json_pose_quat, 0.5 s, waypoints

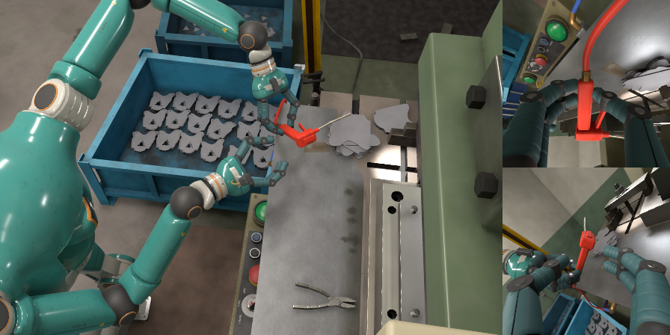R 550 239 1026, 73 68 -6, 51 -59 -63, 47, tips 0 -32 145, 12 31 146, -12 31 146. L 563 353 982, 41 -45 -79, 79 61 5, 16, tips 0 16 144, 12 -17 146, -12 -17 147. Camera 590 -399 2011, -8 51 -85, 99 14 0
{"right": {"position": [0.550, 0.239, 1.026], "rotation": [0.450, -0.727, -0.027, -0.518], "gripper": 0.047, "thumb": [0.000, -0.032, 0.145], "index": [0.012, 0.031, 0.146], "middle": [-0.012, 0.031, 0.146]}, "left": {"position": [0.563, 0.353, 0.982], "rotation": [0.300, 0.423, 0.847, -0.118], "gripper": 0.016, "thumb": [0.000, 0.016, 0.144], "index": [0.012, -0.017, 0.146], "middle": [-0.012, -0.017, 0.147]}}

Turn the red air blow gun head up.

{"right": {"position": [0.545, 0.244, 1.029], "rotation": [0.451, -0.724, -0.028, -0.521], "thumb": [0.000, -0.033, 0.145], "index": [0.012, 0.032, 0.147], "middle": [-0.012, 0.032, 0.147]}, "left": {"position": [0.556, 0.312, 0.985], "rotation": [0.382, 0.287, 0.863, -0.164], "gripper": 0.001, "thumb": [0.000, -0.015, 0.127], "index": [0.012, 0.007, 0.135], "middle": [-0.012, 0.009, 0.134]}}
